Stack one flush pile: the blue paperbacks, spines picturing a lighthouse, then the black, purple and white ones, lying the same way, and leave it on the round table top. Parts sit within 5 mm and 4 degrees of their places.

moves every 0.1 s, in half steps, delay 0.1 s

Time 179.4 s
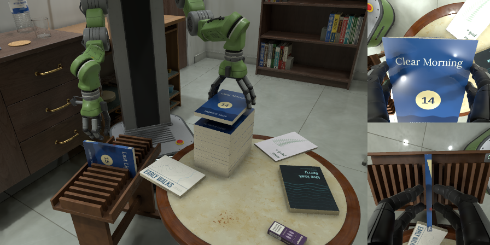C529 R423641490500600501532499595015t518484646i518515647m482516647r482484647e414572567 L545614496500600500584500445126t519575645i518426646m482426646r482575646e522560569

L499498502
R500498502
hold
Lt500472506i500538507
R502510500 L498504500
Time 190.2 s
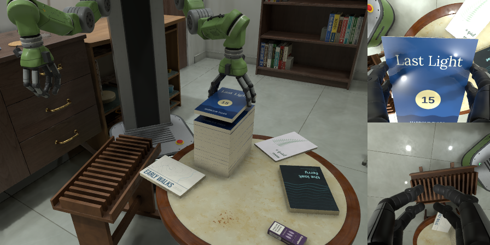C529 R391591478500600500541500591015t518484646i518516646m482515647r482485647e405549551 L545611496500600500583500445126t519575645i518426646m482426646r482574646e522558569

hold
L500500500
L500510500498500500500
L499522502496500501500
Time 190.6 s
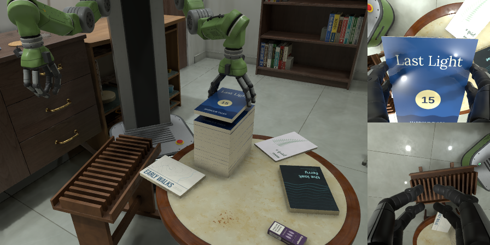C529 R391591478500600500542500591015t518484646i518516646m482515647r482485647e405549551 L545611495500600500583500445126t519574645i518426646m482426646r482574646e522558569

L499526502
L499522502
L500514500498500500500
L500510500t500478506i500529507m500529507r500468507
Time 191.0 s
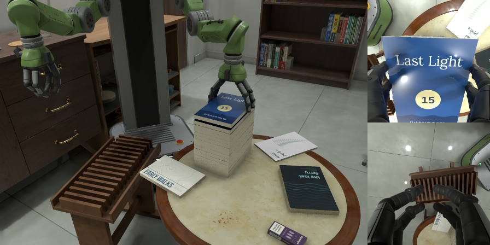C529 R391591478500600500542500591015t518484646i518516646m482515647r482485647e405549551 L544617495499600499583500445126t519574645i518426646m482426646r482574646e522560570

L500504502t500493502i500510503m500509503r500490503
Lt500501500i500499500m500499500r500501500
Lt500501500i500499500m500499500
Lt500502500i500499500m500499500r500502500
Lt500502500i500499500m500499500r500501500
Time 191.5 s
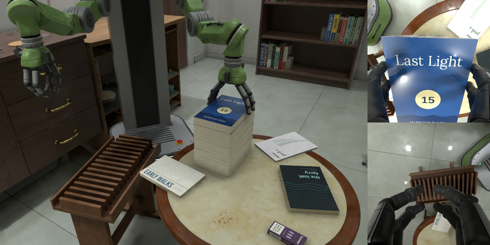C529 R391591478500600500542500591015t518484646i518516646m482515647r482485647e405549551 L544618495499600498583500445126t519577645i518422645m482422645r482577645e522561570

Lt500505498i500496498m500496498r500504498
Lt500507496i500493496m500493496r500507496
Lt500505497i500495497m500495497r500505497
Lt500502498r500503498
hold
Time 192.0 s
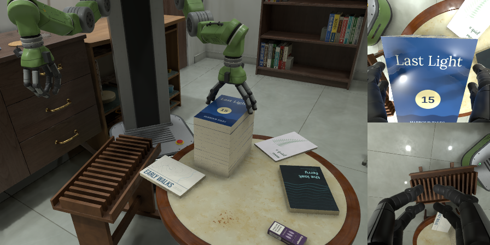C529 R391591478500600500542500591015t518484646i518516646m482515647r482485647e405549551 L544618495499600498583500445126t519583642i518417642m482417642r482583642e522561570

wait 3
L500496502i500501500
L500480502
L499464504
L497456513500502500500
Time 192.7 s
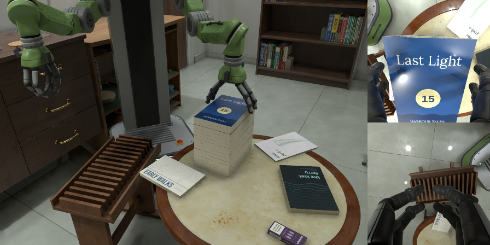C529 R391591478500600500542500591015t518484646i518516646m482515647r482485647e405549551 L544617495499600498583500445126t519583641i518417642m482417641r482583642e522560570

L496454524500504500500
L489454546500510502500m500501500
L485458572502518501500
L481464587504526499500
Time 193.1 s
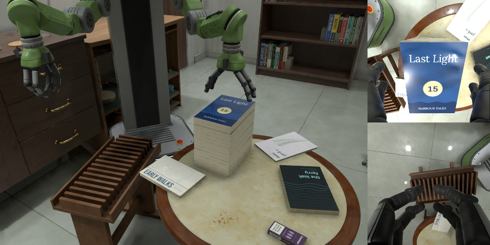C529 R391591478500600500542500591015t518484646i518516646m482515647r482485647e405549551 L543607500499600497581499442126t519583641i518418641m482417642r482583641e520560574

L479474594504530499500
L479486594504528499500
L481498587504522499500
L486516568504516501500
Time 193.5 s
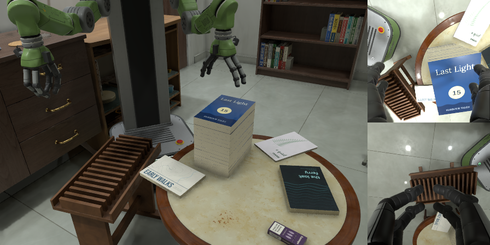C529 R391591478500600500542500591015t518484646i518516646m482515647r482485647e405549551 L538601522500600498566498425126t519583641i518418641m482418642r482583641e514564595

L492530541
R500498500 L497524521502502501500
hold
hold
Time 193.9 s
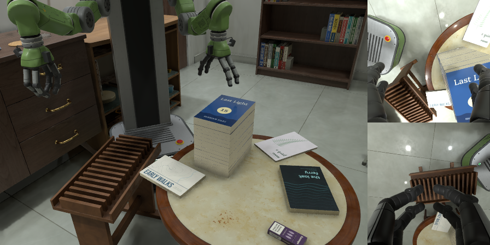C529 R391591478500600500542500591015t518484646i518516646m482515647r482485647e405549551 L536605530500600499562500422126t519583641i518418641m482418642r482583641e512566600

hold
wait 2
L500500502
L500502502
hold
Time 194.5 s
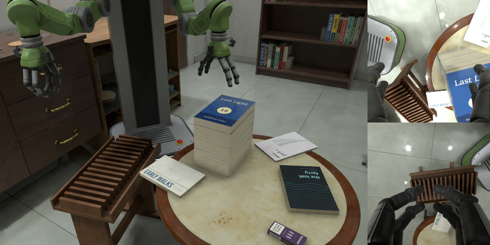C529 R391591478500600500542500591015t518484646i518516646m482515647r482485647e405549551 L536605530500600500563500422126t519583641i518418641m482418642r482583641e512566600

hold
hold
B501503498
B505510490
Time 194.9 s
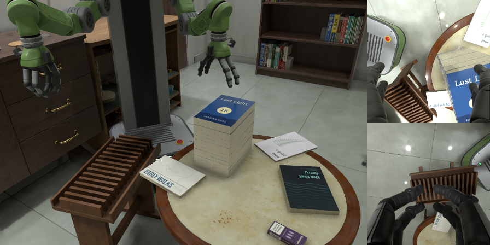C529 R391591478500600500542500591015t518484646i518516646m482515647r482485647e405549551 L536605530500600500562500422126t519583641i518418641m482418642r482583641e513566600

B510521478
B516531467
L508502500 B521540458
B525547451
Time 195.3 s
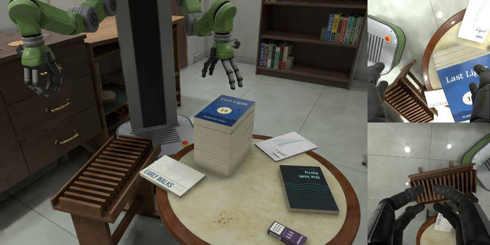C529 R392591481501600500548500587015t518484646i518516646m482515647r482485647e410549552 L540605522500600500556500417126t519583641i518418641m482418642r482583641e520566595

B527553445
B529556441
B530556440
B530555442
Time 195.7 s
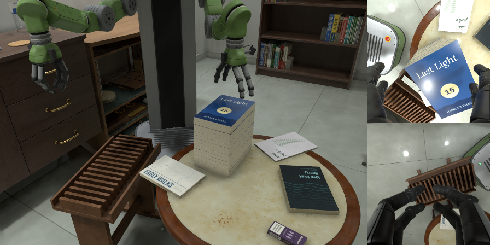C529 R395591488500600500563500578015t518484646i518516646m482515647r482485647e424549555 L548605503500600500541500409126t519583641i518418641m482418642r482583641e540566579

B528552445
B525546451
B520539458
B515531467
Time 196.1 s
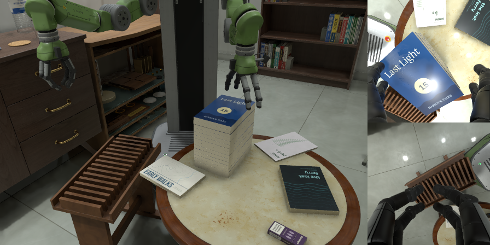C529 R398591493500600500574500567015t518484646i518516646m482515647r482485647e438549555 L552606484499600500526500404126t519583641i518418641m482418642r482583641e556566559

B510521478
B505510490
hold
hold
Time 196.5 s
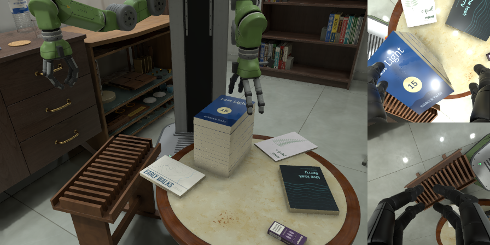C529 R400591495500600500578500563015t518484646i518516646m482515647r482485647e444549555 L553606477499600500521500402126t519583641i518418641m482418642r482583641e562566550

hold
hold
hold
L522486488500496500500t500502499i500497499m500497499r500502499
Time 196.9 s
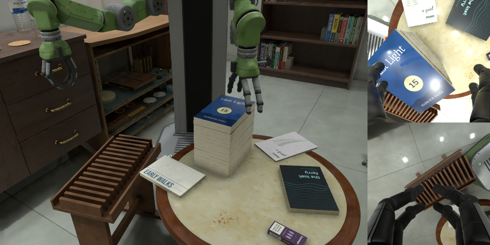C529 R399591496500600500578500563015t518484646i518516646m482515647r482485647e444549555 L552605478500600500521500402126t519583641i518418641m482418642r482583641e562566550

L542476477500490500500
L563490463500476500500i500498499m500498499
L581514454500462498500m500500499
L588528450498454499500r500500499
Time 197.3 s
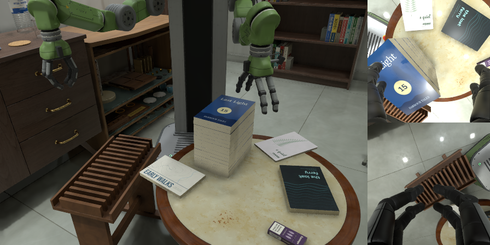C529 R399591496500600500578500563015t518484646i518516646m482515647r482485647e444549555 L565604470500600501538501407126t519585640i518415640m482415640r482585641e565564543

L587532451497450497500
L581534452497446497500
L577536455497446497500
L572544459495446497500
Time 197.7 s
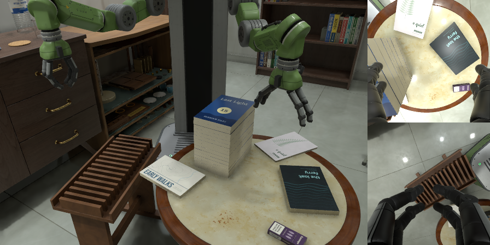C529 R399591496500600500578500563015t518484646i518516646m482515647r482485647e444549555 L581611460501600501567500426126t519586640i518415640m482415640r482585640e569565536

L567554462495444497500
Re500502498 L559568466497444497500e521488470
L550580471497446497500
L536592480495450495500
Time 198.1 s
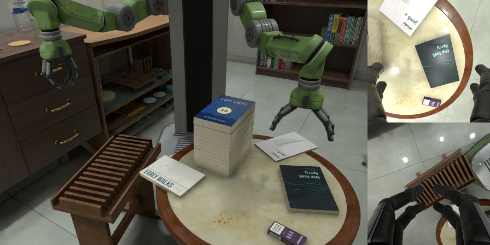C529 R399591496500600500578500563015t518484646i518516646m482515647r482485647e444549555 L595625452502600501591499459126t519586640i518415640m482415640r482585640e575563528

L524598488495456495500
L513588493497470497500
L504568499498482499500
L500540502
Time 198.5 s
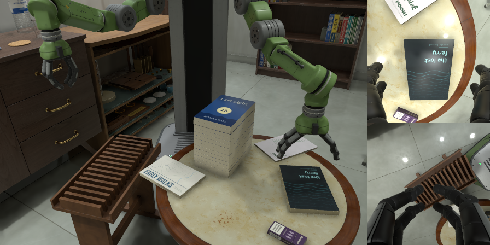C529 R399591496500600500578500563015t518484646i518516646m482515647r482485647e444549555 L600644449503600501599497486126t519586640i518415640m482415640r482585640e578562522

hold
L498498500498500499500
hold
R500500502e500500498 L499500502e498506500
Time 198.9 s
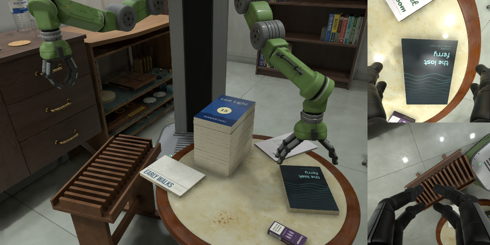C529 R399591496500600500578500563015t518484646i518516646m482515647r482485647e444549555 L600647449504600500599496489126t519586640i518415640m482415640r482585640e578563521

R500510502e500508498 L500510502e500514500
R500526502e500524498 L500526502e500524498
R500540502e500538498 L500540500e501530496
R500544502e500542498 L500544500e501534496
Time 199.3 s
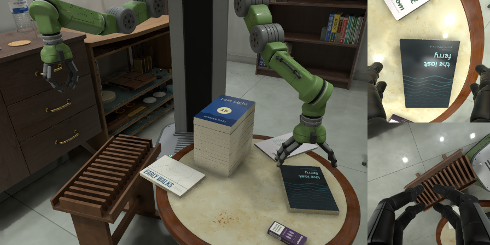C529 R399595496500600500578500563015t518484646i518516646m482515647r482485647e444552555 L600652450504600500599496488126t519586640i518415640m482415640r482585640e578566521

R500540502e500540498 L500540502e500536498
R500532502e500536498 L500532502e500536500
R500520502e497526497 L500518502e499536502
hold
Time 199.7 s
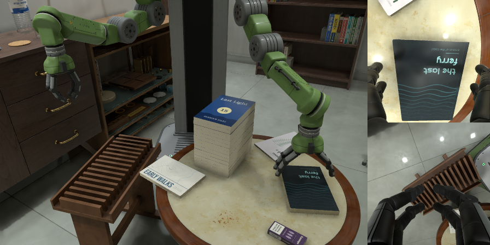C529 R399604496500600500578500563015t518484646i518516646m482515647r482485647e444562555 L600660449504600500599496488126t519586640i518415640m482415640r482585640e578576521

hold
hold
L499502502
hold
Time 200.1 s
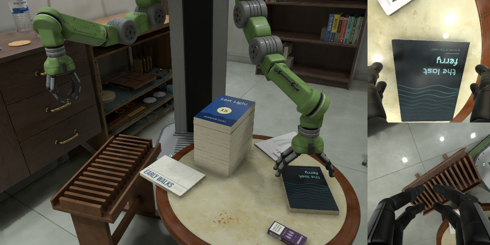C529 R399604496500600500578500563015t518484646i518516646m482515647r482485647e444562555 L600660449504600500599496488126t519586640i518415640m482415640r482585640e578577521

L500506502
L502516501
L504522501498502500500
L504522501
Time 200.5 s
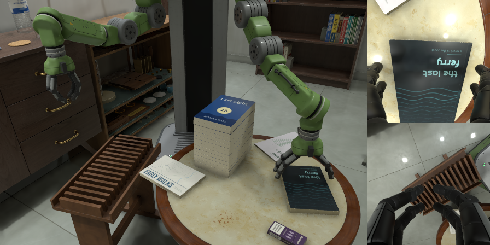C529 R399604496500600500578500563015t518484646i518516646m482515647r482485647e444562555 L600663449504600500599496488126t519586640i518415640m482415640r482585640e578576521

L503518503
L502510501
L500506502
hold
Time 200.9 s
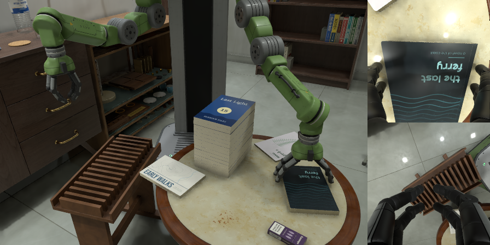C529 R399604496500600500578500563015t518484646i518516646m482515647r482485647e444562555 L601667450504600499599496487126t519586640i518415640m482415640r482585640e579576519

L500500502
Lt500496502i500504502m500501501r500498501
Lt500490506i500510506m500507505r500493505
Lt500487506i500513506m500511507r500489507
Lt500489505i500512505m500512506r500489506
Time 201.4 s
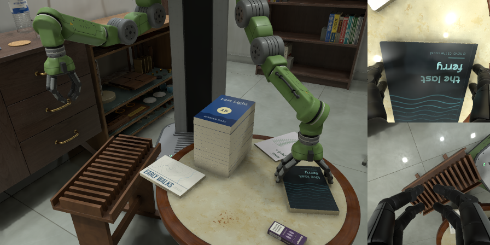C529 R399604496500600500578500563015t518484646i518516646m482515647r482485647e444562555 L601667450504600499599496487126t519579644i518420643m482418642r482582642e579576519

Lt500499500i500502501m500511503r500489503
Lt500495501i500514505m500514504r500487504
Lt500484505i500531508m500529508r500472507
Lt500474506i500545507m500541507r500458507
L500498502i500543507m500540507
L500496502t500474506r500458507
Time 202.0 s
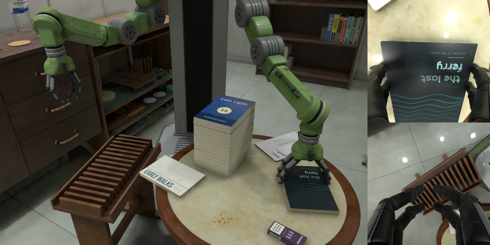C529 R399604496500600500578500563015t518484646i518516646m482515647r482485647e444562555 L601667450503600499599497488126t519576645i518426645m482425645r482576645e579576519

L500490502i500541507
L500478500
L500468500m500538507
R499498502 L500458500
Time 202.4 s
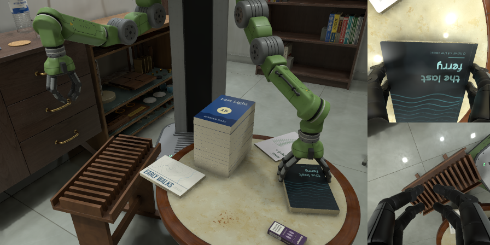C529 R399604496500600500578500563015t518484646i518516646m482515647r482485647e444562555 L601664450504600500599496487126t519576645i518426645m482426645r482576645e579576520

L500450500
L500452500
L500462502
L500478502
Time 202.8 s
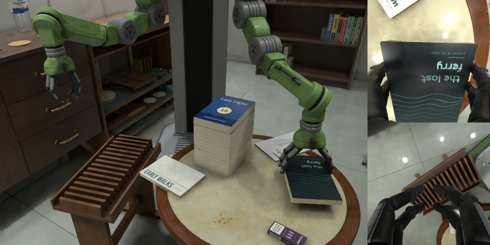C529 R399604496500600500578500563015t518484646i518516646m482515647r482485647e444562555 L601654450504600499599496487126t519576645i518426645m482425645r482576645e578577523

hold
L500496500
hold
hold
L500496502
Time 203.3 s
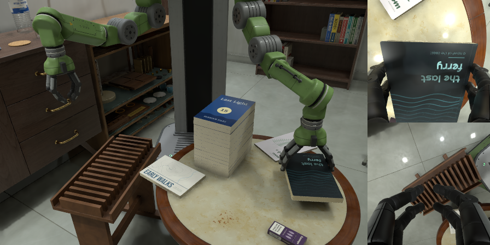C529 R399604496500600500578500563015t518484646i518516646m482515647r482485647e444562555 L601653450504600500599496487126t519576645i518426645m482426645r482576645e578576523

hold
L499496502t500473506i500540507m500537507r500458507
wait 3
L500468502498496500500
L498438500498488499500
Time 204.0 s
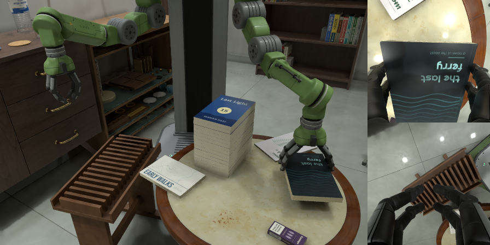C529 R399604496500600500578500563015t518484646i518516646m482515647r482485647e444562555 L601653450504600500599496487126t519576645i518425645m482425645r482576645e578576523

L496420499498472499500
L492416502500456500500
L485416500500446502500
L477420500500444502500
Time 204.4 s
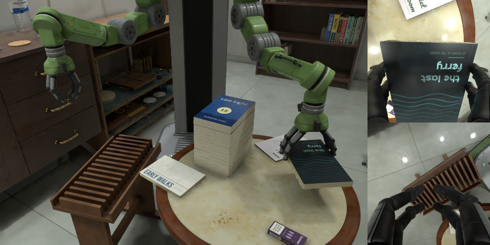C529 R399604496500600500578500563015t518484646i518516646m482515647r482485647e444562555 L599636450505600500599495513126t519576645i518425645m482425645r482576645e577572525

L470428497500442500500
L462436497500442500500
L454446497500442500500
L448456499500442500500
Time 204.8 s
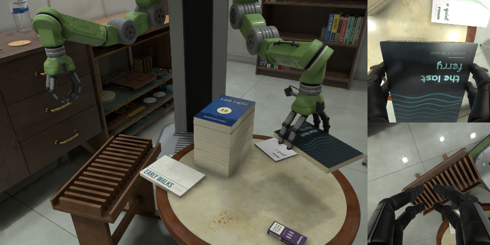C529 R399604496500600500578500563015t518484646i518516646m482515647r482485647e444562555 L592621449505600501584495554126t519576645i518425645m482425645r482576645e574566524

L444464498500444500500
L442470498500444502500t500472506m500536507r500458507
L441474503500442500500
L440474509498442500500
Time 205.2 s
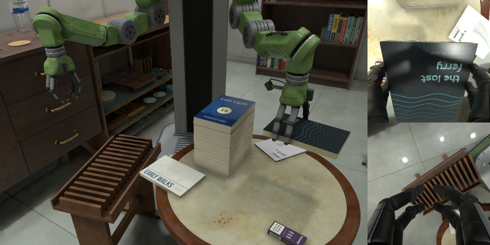C529 R399604496500600500578500563015t518484646i518516646m482515647r482485647e444562555 L580615449503600503553495584126t519576645i518425645m482425645r482575645e569560523

L442476515498444500500
L445478520500444500500
L447478526500444500500
L448478530500444500500
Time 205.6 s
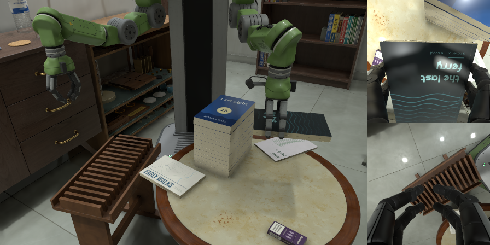C529 R399604496500600500578500563015t518484646i518516646m482515647r482485647e444562555 L569611451502600504518496598126t519576645i518425645m482425645r482575645e566557526

L447480534500444500500
L448480538500444500500
L451480542500444500500e487496530
L452480545502444500500e487508530
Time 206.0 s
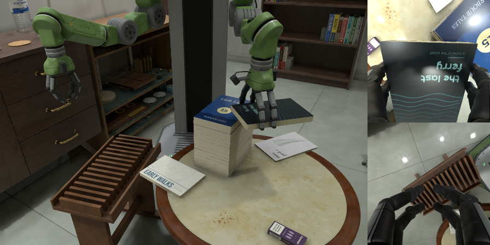C529 R399604496500600500578500563015t518484646i518516646m482515647r482485647e444562555 L557607458501600503474497597126t519576645i518425645m482425645r482575645e562553532

L449482550502444501500e488510532
Re500498498 L448482555500444502500e489512536
L445486558500446500500e489510538
L445494558502450500500
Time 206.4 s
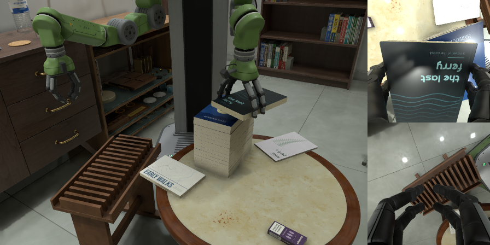C529 R399604496500600500578500563015t518484646i518516646m482515647r482485647e444562555 L544602470498600503432497573126t519576645i518425645m482425645r482575645e559556544

L453512549502464500500
L466526538502478500500
L483520521502490501500
L496506507
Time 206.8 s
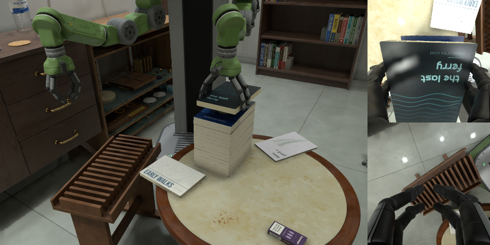C529 R399604496500600500578500563015t518484646i518516646m482515647r482485647e444562555 L535605479498600502417497555126t519576645i518425645m482425645r482575645e559558549

Lt500471506m500535507
hold
L500500502502500500500
Re500498498 L498512499e495514489
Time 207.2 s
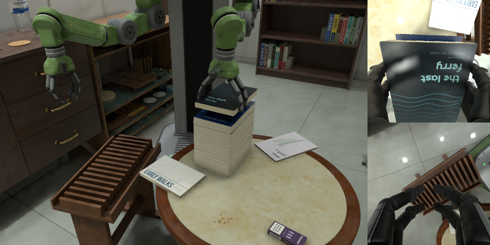C529 R399604496500600500578500563015t518484646i518516646m482515647r482485647e444562555 L534606479497600503416496555126t519576645i518425645m482425645r482575645e559558550

L495524495503502497500
L492524494
L493520496502500500500
L498516499
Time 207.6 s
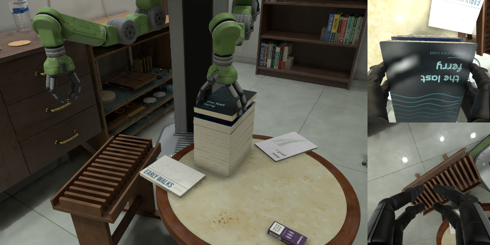C529 R399604496500600500578500563015t518484646i518516646m482515647r482485647e444562555 L533611478499600505417496555126t519576645i518425645m482425645r482575645e557562547

L500508500
hold
hold
L500498502
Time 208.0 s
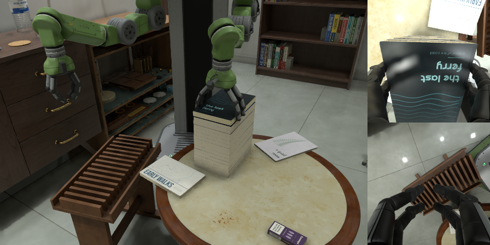C529 R399604496500600500578500563015t518484646i518516646m482515647r482485647e444562555 L532613478499600505416496555126t519576645i518425645m482425645r482575645e557562547

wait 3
L502500501
L504504501t500478506i500530507m500525507r500469507
Lt500493502i500510503m500508503r500490503
Lt500501500i500499500m500499500r500501500
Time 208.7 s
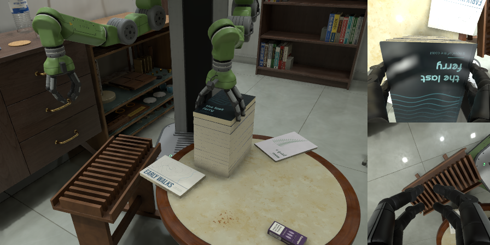C529 R399604496500600500578500563015t518484646i518516646m482515647r482485647e444562555 L533614478498600505416496555126t519576645i518425645m482425645r482575645e557563547

Lt500501500r500501500
Lt500502500i500499500m500499500r500502500
Lt500502500i500499500m500499500r500501500
Lt500504498i500496498m500496498r500504498
Lt500507495i500491495m500492495r500508495
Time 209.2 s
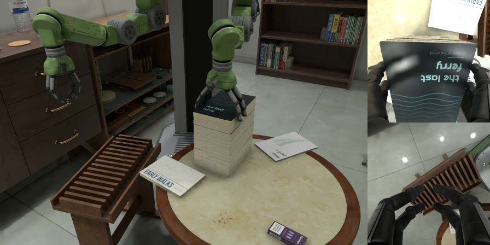C529 R399604496500600500578500563015t518484646i518516646m482515647r482485647e444562555 L533614478499600505416496555126t519580644i518421644m482421644r482579644e557563547

Li500493495m500493495r500507495
Lt500503497i500496497m500496497r500504497
hold
hold
L502496500i500501500
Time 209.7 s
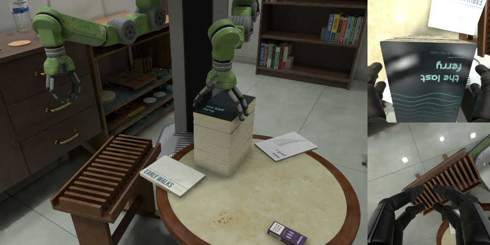C529 R399604496500600500578500563015t518484646i518516646m482515647r482485647e444562555 L533614478499600505416496555126t519585639i518414640m482415640r482585640e557563547

L502480500
L504464499t500497502i500503502m500503502r500497502
L517460494500504500500i500504503m500505503r500494503
L535464485500512500500t500489505i500516507m500517507r500482507
